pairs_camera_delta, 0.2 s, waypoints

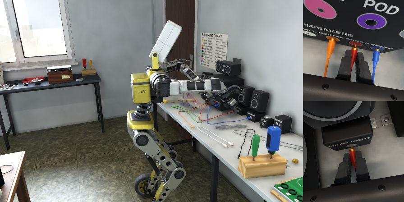R 620 71 1759, 57 70 44, 33 30 -90, 10. L 477 14 1862, 57 70 44, 33 29 -90, 10. Base. Camera 698, -4 -94 -33

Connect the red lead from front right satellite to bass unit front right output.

R: position x=+3 y=+0 z=+1 rotation rx=+0.1 ry=+0.1 rz=-0.2 grip=-10 | L: position x=+2 y=+0 z=+1 rotation rx=+0.1 ry=+0.0 rz=-0.2 grip=-10 | base forward=+0 left=+0 turn_left=+0.0
